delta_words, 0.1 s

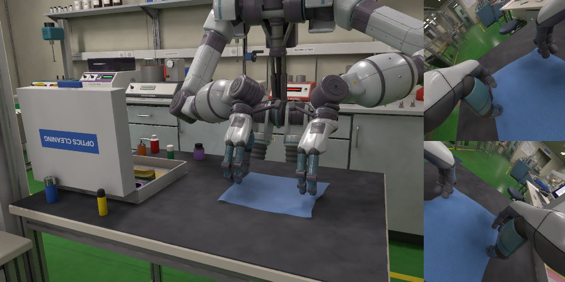R 73 333 928, 0 100 -1, -42 -1 -91, 53, tips 21 22 153, 30 94 155, 6 95 155. L 246 335 841, -1 100 -1, 43 2 90, 53, tips 21 -22 153, 30 -95 154, 5 -95 155. Base. Camera 377, -1 25 97, 100 3 0

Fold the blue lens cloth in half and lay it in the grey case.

R right 1 down 10 away 2 tipaway 0 open 1t500500500i500499500m501500500 L left 3 down 10 near 2 tipaway 0 close 1t500500500i500500500m500500500 B500500500
